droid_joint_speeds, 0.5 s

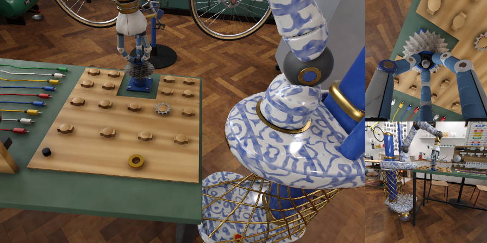R joints 22 31 -5 90 -3 65 -105, 480 -231 978, -12 -4 -99, 19 98 -6, 25, tips 0 -19 148, 18 10 148, -19 10 149. Torso joints 530. Base. Camera 462 483 1401, -15 -69 -71, -99 13 8

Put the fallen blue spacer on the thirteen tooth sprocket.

[0.13, -0.10, 0.06, 0.17, 0.15, -0.23, -0.15, 0.93, 0.000, 0.000, 0.000, 0.000, 0.000, 0.000, 0.000, 0.000, 0.000, 0.000, 0.000, 0.000, 0.000]
